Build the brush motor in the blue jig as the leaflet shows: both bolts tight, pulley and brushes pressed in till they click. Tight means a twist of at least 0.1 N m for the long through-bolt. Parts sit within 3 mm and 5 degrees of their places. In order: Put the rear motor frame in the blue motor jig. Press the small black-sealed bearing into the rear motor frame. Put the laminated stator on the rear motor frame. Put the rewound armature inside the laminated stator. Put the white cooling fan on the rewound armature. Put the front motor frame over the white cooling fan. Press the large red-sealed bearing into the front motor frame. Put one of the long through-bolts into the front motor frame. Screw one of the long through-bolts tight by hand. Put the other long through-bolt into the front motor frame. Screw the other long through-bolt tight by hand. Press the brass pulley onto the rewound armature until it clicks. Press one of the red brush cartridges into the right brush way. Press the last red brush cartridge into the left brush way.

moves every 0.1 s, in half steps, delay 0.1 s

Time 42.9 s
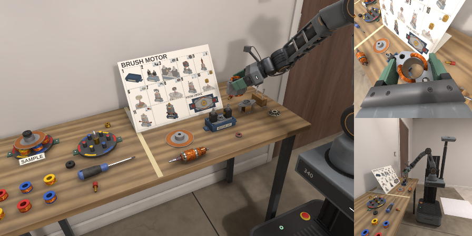C533 R552616491417551522525500597069e622533425

R467498466
R459498458
R456500455
R454500456
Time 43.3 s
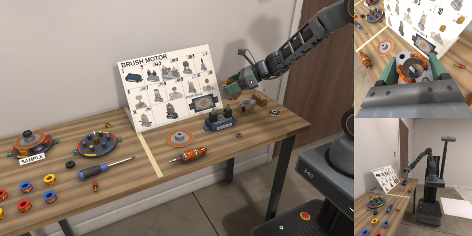C533 R545616484417551522525500597069e620532423

R457500457
R460500460500498500500
R473504472
R487506484
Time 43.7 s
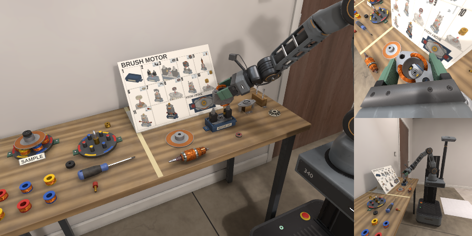C533 R535617475417551521524500597069e617532420

R497502493
hold
R502496499
hold
hold
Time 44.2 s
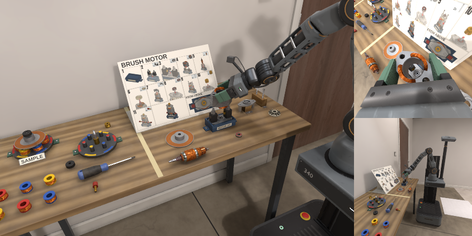C533 R534619474417551521524500597069e616533421

R502500499
R502506499
R502508499
R502506499
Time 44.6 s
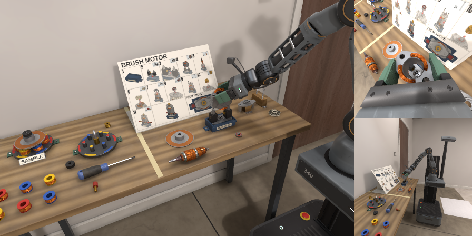C533 R534620474417551521524500597069e615533421

hold
R504498498
hold
hold
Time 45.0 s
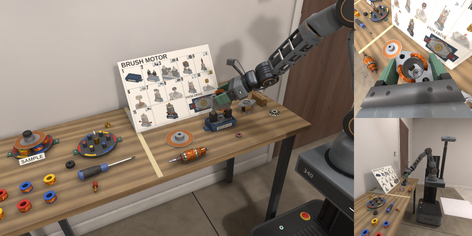C533 R534622474417551521524500597069e614534422

R500504500
R500512500
R502514499
R504512500
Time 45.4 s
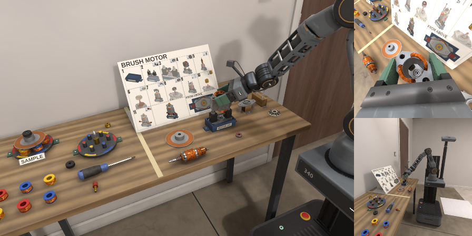C533 R534623474417551521524500597069e614534423

R503504501
hold
hold
hold
R503500501502500499512
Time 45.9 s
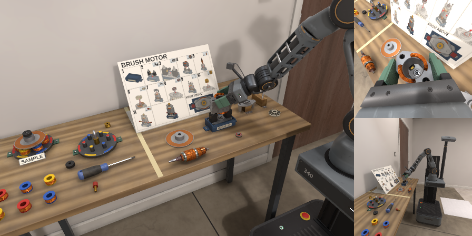C533 R534625474417551520524500597069e612535424

hold
hold
hold
hold
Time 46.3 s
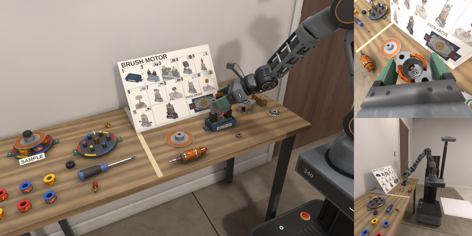C533 R534625474417551521524500597080e612535424

hold
hold
R500500500
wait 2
R507484497
R516468496500500500460
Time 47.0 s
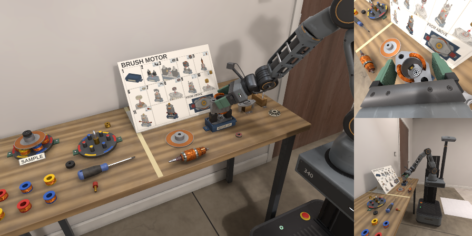C533 R534625474417551521524500597081e612535424

R518450491499498498460
R514444486500496494460
R496454474502494488500
R473470461501490482467
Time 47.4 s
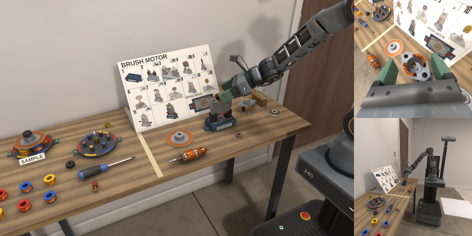C533 R537616472417553520523499597073e619531417

R457486453502488478500
R453494448502488478500
R455498449502488480500
R459502454501488480500
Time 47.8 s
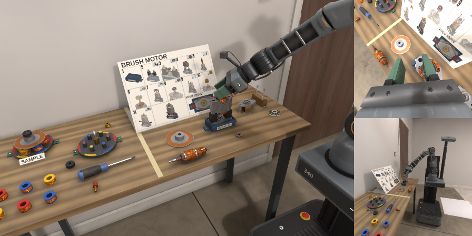C533 R530612463425564514515495599040e620530412

R461504458501490480500
R463504457501490480500
R463502457501490482500
R459502454501488480500
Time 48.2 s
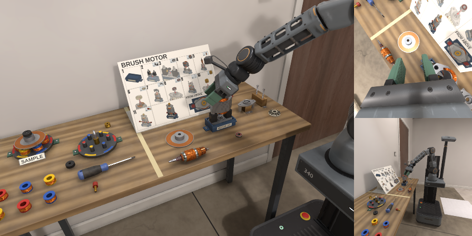C533 R521612453433574510506492600040e616531412

R449504443501486476500
R440504432502484469500
R429504421503482466500
R425508416503480464500
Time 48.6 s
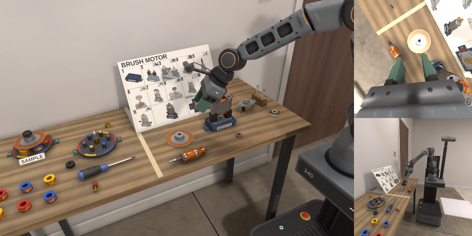C533 R510613441447585504494491599040e608533412

R425524418502478462500
R432540424502480462500
R447562440503480466500
R465580458502482469500
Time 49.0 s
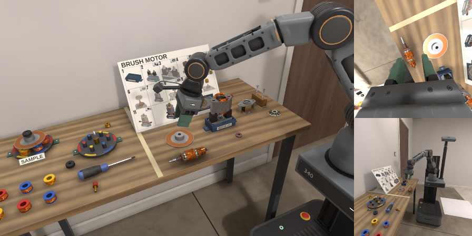C533 R495617423472596500477493597040e588543410

R484588476501482471500
R495586487500484474500
R500566496501488480500
R502544499501492487500
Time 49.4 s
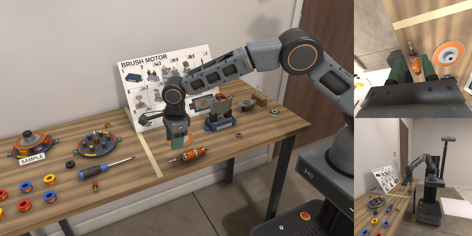C533 R490635417494600500464498593040e573558409

R503520501
hold
R500500500500500500500
hold
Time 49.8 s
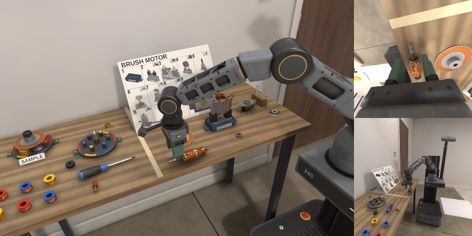C533 R490641417500600500460500592040e569562409

hold
R497510497
R496524495
R495538493
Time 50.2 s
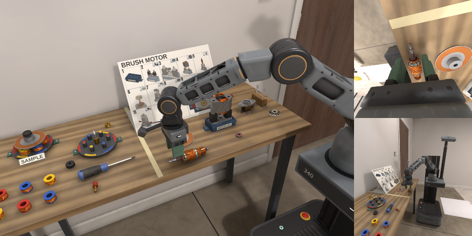C533 R490642417500600500460500592040e569563409

R496544495500498500500
R497538499
R500532500
R502522499
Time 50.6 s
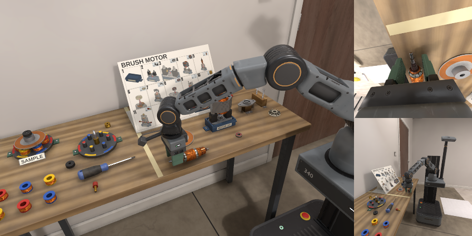C533 R489650416500600500459500591040e566567408

R500516500
R500508500
hold
hold
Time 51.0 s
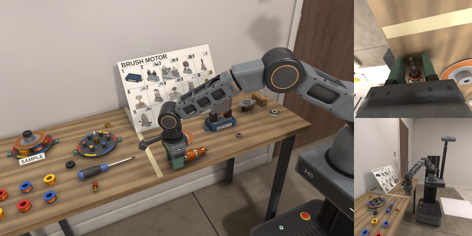C533 R489654416500600500459500591040e565568408

R500498500500500500460
hold
R500500500
hold
hold
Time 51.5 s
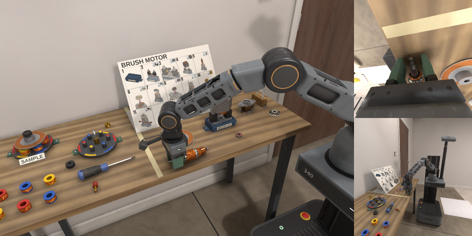C533 R489654416500600500459500591033e565568408

hold
hold
hold
hold
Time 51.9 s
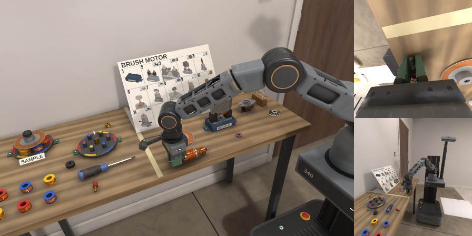C533 R489654416500600500459500591014e565568408

hold
R500484500
R500466500
R500446500
R500440500
R498444501
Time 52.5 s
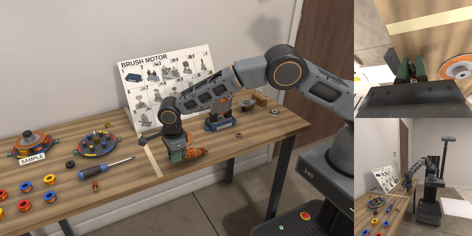C533 R489648416500600500459500591014e567565408

R498458501
R500474500
R502486499
hold
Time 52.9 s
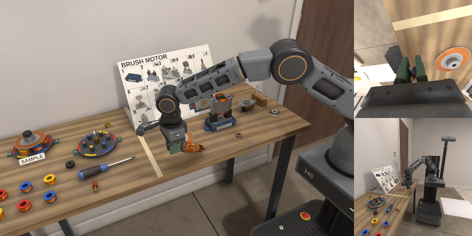C533 R489639416499600500459500591014e569562408

hold
R507490506499502503500
R517480515497502508500
R530466525495502515500
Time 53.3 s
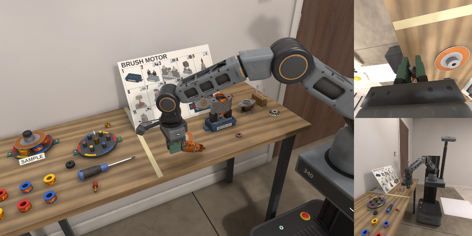C533 R490638416498600499460500592014e570561408

R540454533494504522500
R552440543489506531500
R563430552487506536500
R566424555487506538500
